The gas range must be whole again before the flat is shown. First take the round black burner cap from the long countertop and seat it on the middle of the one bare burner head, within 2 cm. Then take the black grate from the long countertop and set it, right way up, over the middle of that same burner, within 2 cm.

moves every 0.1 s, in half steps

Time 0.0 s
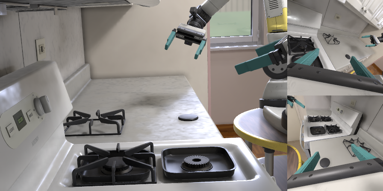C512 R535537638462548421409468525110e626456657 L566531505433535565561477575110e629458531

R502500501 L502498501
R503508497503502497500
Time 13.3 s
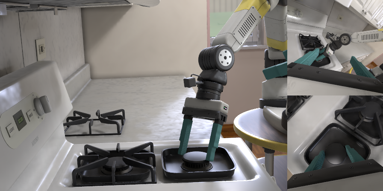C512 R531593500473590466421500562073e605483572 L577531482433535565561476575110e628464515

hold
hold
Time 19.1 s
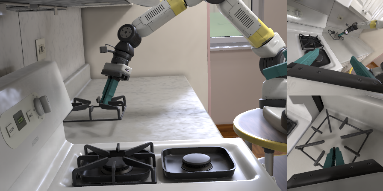C512 R461578603463586466432500573006e566479627 L577531482433535565561476575110e628464515

R522448477
R515474486
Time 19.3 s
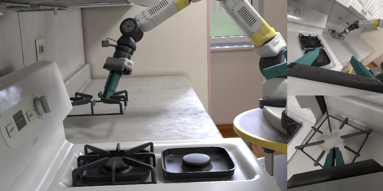C512 R464571600463586466432500573006e570476626 L577531482433535565561476575110e628464515

hold
hold
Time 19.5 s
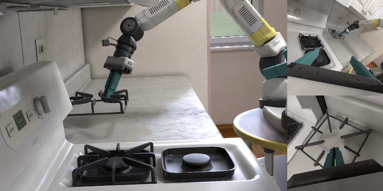C512 R464571600463586466432500573006e570476625 L577531482433535565561476575110e628464515

hold
R519494479497500503500
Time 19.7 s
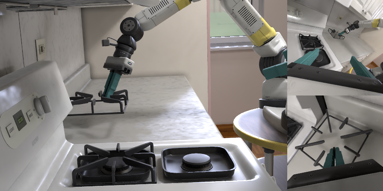C512 R464571600463586466432500574006e570476625 L577531482433535565561476575110e628464515

R539494456497498503500
R556492434
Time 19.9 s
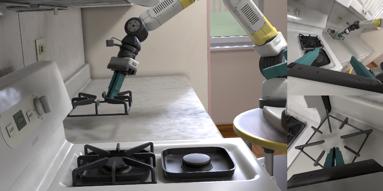C512 R469571593462586465432499573006e573474624 L577531482433535565561476575110e628464515

R563494426
R569494419497498501500
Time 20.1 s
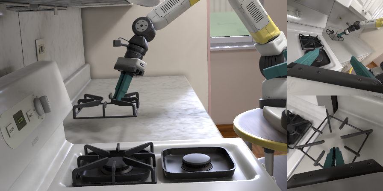C512 R475571587462586465432499573006e578471621 L577531482433535565561476575110e628464515

R569494419
R569494419497498501500
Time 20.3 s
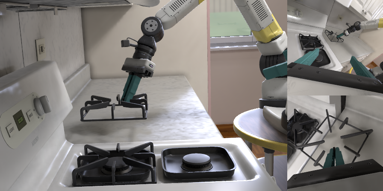C512 R484571575462586465431499573006e583468618 L577531482433535565561476575110e628464515

R569496419497496501500
R569494419
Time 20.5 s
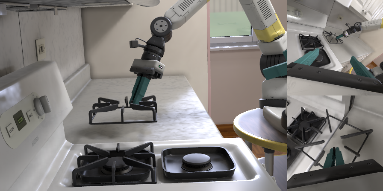C512 R492571566462586464431499572006e588467615 L577531482433535565561476575110e628464515

R569494419
R569494419497498501500
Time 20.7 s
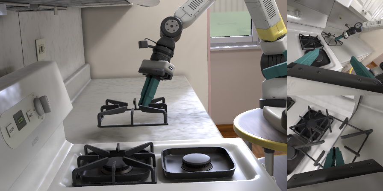C512 R499571557463586464430500572006e592465611 L577531482433535565561476575110e628464515

R568494418
R568494418497498501500
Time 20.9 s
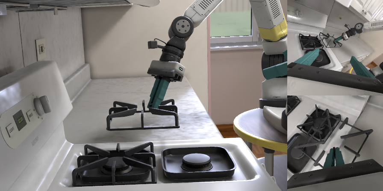C512 R507571548463585464430500572006e597465607 L577531482433535565561476575110e628464515

R569496419497498501500
R569494419
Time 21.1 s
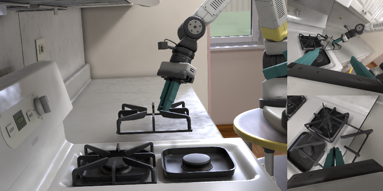C512 R514571539463585464430500571006e602465602 L577531482433535565561476575110e628464515

R569494419497498501500
R569496419497496503500
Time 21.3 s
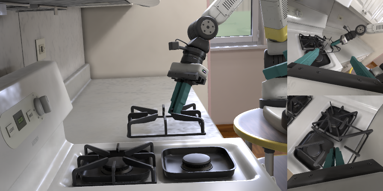C512 R520571532463585463430500571006e608465597 L577531482433535565561476575110e628464515

R567500420
R566506422e553522439
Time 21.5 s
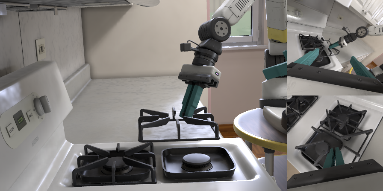C512 R527572523463585463429500570006e613466592 L577531482433535565561476575110e628464515

R563512426e558530430
R553514439e545528445
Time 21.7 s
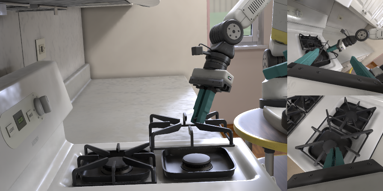C512 R536574512463585463429500570006e620469585 L577531482433535565561476575110e628464515

R536512459
R521504481
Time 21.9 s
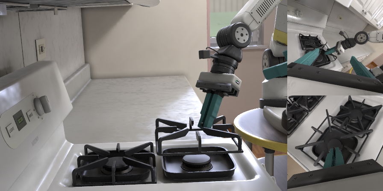C512 R539576508463585463429500570006e624472581 L577531482433535565561476575110e628464515

hold
R501494503
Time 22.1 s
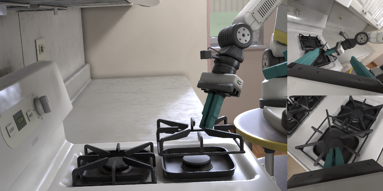C512 R539576508463585463429500570006e624472580 L577531482433535565561476575110e628464515

hold
R502498501
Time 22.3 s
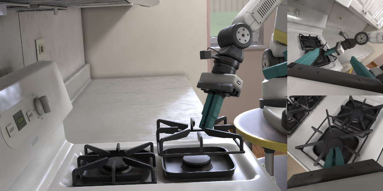C512 R539576508463585462429500570006e624472580 L577531482433535565561476575110e628464515

R501518503499500502500
R501538503499502502500
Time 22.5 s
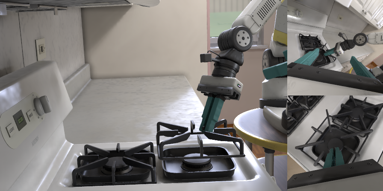C512 R539580508463585463429499570006e623473579 L577531482433535565561476575110e628464515

R503544503
R503540503
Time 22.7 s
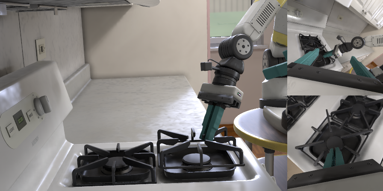C512 R539585508463585463429499571006e621474578 L577531482433535565561476575110e628464515

R501536504
R501530503
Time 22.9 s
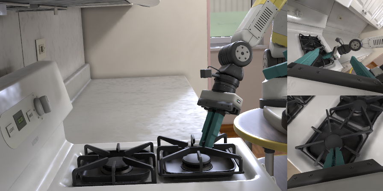C512 R539589508463585463429499571006e618475577 L577531482433535565561476575110e628464515

R504522501
R504516501500500500519
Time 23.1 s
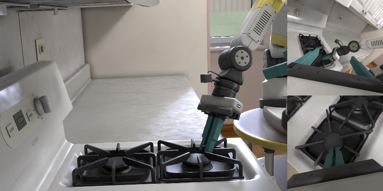C512 R539592508463585463429499571006e616476576 L577531482433535565561476575110e628464515

R504508501
R501500503500500500500
